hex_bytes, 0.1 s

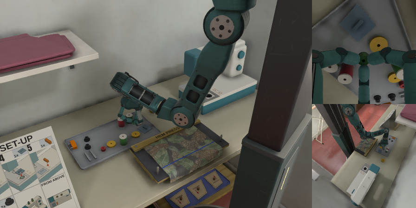R -108 718 945, -1 100 0, -46 0 -89, 14, tips 0 -16 136, 13 8 136, -13 7 137. Base. Camera 771, -1 55 83, 100 2 0

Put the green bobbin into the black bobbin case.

8A77117BC80A800835FFF800800800800800800800800800800800800
